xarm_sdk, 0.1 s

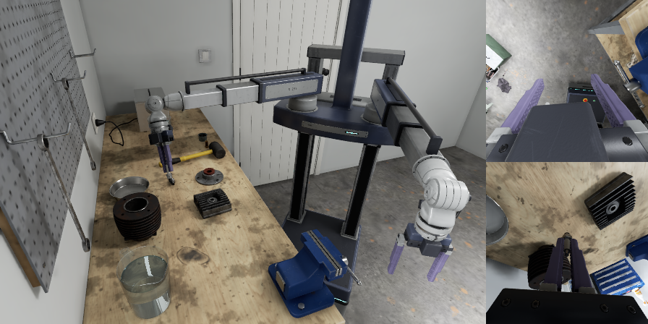R 653 -503 1003, 31 37 -88, -23 92 31, 10. L 753 309 974, 0 0 -100, 20 -98 0, 80. Camera 1374 134 1569, -79 -36 -50, -42 91 1
right.set_servo_cartesian([653.0, -502.7, 1003.4, 160.6, 21.8, -173.4])
right.set_gripper_position(102)
left.set_servo_cartesian([753.1, 309.3, 974.1, 179.7, 0.1, 11.4])
left.set_gripper_position(850)

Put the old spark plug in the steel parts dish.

right.set_servo_cartesian([658.6, -532.9, 1015.5, 148.6, 14.6, -200.8])
right.set_gripper_position(0)
left.set_servo_cartesian([753.1, 309.6, 974.0, 179.7, 0.0, 11.4])
